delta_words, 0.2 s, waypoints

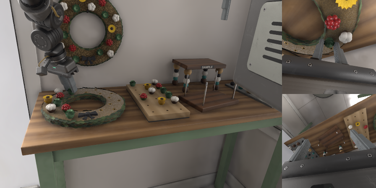R 290 -7 600, 0 100 0, -100 0 -8, 110. L -254 277 724, 18 94 30, -86 0 50, 28. Camera 328, 2 37 93, 100 -5 0

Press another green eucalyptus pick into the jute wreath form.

R left 1 away 1 tipaway 0 L up 4 tipaway 0 close 9
